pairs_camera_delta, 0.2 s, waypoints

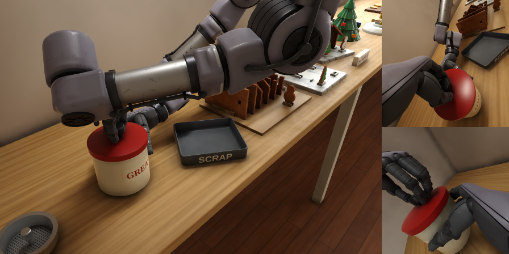R -157 53 699, -5 77 -64, -100 -3 5, 96, tips 16 -16 121, 26 106 124, 5 105 125, -16 102 121, -37 92 108. L -155 8 642, 1 83 55, -3 55 -83, 25, tips 14 -26 124, 22 -65 125, 5 -66 125, -12 -60 122, -31 -62 109. Base. Camera 1321, -1 -83 -56

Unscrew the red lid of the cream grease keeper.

R: position x=+1 y=+0 z=+1 rotation rx=+0.0 ry=+0.1 rz=+0.1 grip=-2 thumb thumb_x=+0 thumb_y=+1 thumb_z=+0 index index_x=+0 index_y=+1 index_z=+0 middle middle_x=+0 middle_y=+1 middle_z=+0 ring ring_x=+0 ring_y=+0 ring_z=+0 little little_x=+0 little_y=+0 little_z=+0 | L: position x=+1 y=-1 z=+2 rotation rx=-0.3 ry=-47.7 rz=-31.5 grip=-13 thumb thumb_x=+0 thumb_y=+0 thumb_z=+0 index index_x=+0 index_y=+1 index_z=+0 middle middle_x=+0 middle_y=+1 middle_z=+0 ring ring_x=+0 ring_y=+0 ring_z=+0 little little_x=+0 little_y=+0 little_z=+0 | base forward=+0 left=+0 turn_left=+0.0
